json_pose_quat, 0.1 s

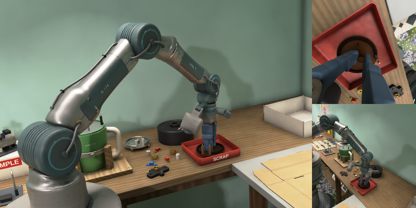R 549 -376 28, -9 3 -100, -95 29 10, 17. Camera -866 -457 681, 93 17 -31, 15 -98 -10
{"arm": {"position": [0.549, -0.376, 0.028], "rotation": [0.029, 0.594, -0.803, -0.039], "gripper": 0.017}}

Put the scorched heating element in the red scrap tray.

{"arm": {"position": [0.549, -0.377, 0.020], "rotation": [0.028, 0.594, -0.803, -0.039], "gripper": 0.000}}
